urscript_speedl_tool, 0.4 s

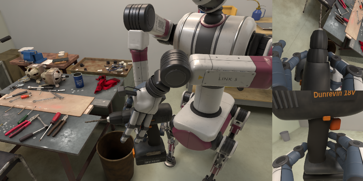R 42 477 474, 12 11 -99, -99 0 -13, 42, tips 0 -31 145, 23 32 147, 0 29 146, -23 32 146. L -41 382 454, -54 81 22, -13 -34 93, 39, tips 0 29 144, 23 -79 144, 0 -27 146, -23 -79 145. Camera 1319, -2 53 85, 100 4 0

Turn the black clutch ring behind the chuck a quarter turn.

speedl(in_tool([0.000, 0.000, 0.000, 0.00, 0.00, 0.00]), a=5) # right
rq_move(200) # right
set_thumb([0.000, 0.000, 0.000]) # right
set_index([0.000, 0.000, 0.000]) # right
set_middle([0.000, 0.000, 0.000]) # right
set_ring([0.000, 0.000, 0.000]) # right
speedl(in_tool([0.001, 0.004, -0.002, 0.59, 0.01, 0.36]), a=5) # left
rq_move(207) # left
set_thumb([0.000, 0.000, 0.000]) # left
set_index([0.000, 0.000, 0.000]) # left
set_middle([0.000, 0.000, 0.000]) # left
set_ring([0.000, 0.000, 0.000]) # left
